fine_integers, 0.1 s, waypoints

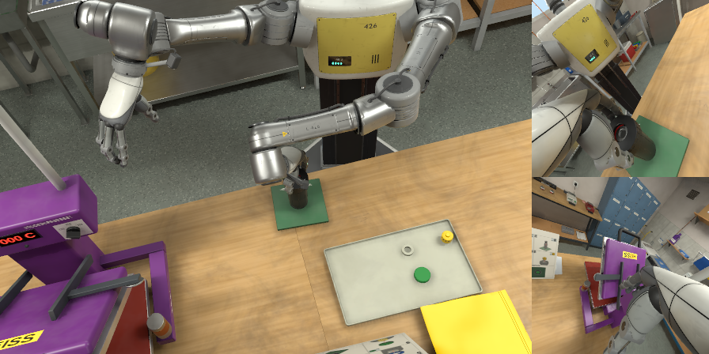R 629 -480 504, 0 0 -100, 87 -50 0, 104, tips 9 -10 133, 25 112 135, 7 113 135, -11 113 131. L 506 -180 141, 0 -1 -100, 95 -32 0, 58, tips 12 -12 134, 26 -86 136, 6 -86 136, -11 -44 63. Camera 1267 -87 1321, -54 -12 -83, -4 99 -12
62912,-48020,50430,27198,15693,5,10370,876,-996,13308,2488,11225,13492,651,11269,13534,-1136,11309,13134,50600,-17963,14124,25453,18312,-114,5818,1225,-1203,13408,2613,-8636,13562,629,-8645,13551,-1073,-4439,6259

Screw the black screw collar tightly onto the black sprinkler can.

62924,-48074,50481,27199,15694,3,10370,877,-993,13308,2491,11222,13493,655,11266,13535,-1140,11305,13136,50494,-18013,14179,28982,12051,13,4441,1430,-4778,12704,2318,-6353,13084,668,-6675,13038,-1074,-4605,6072
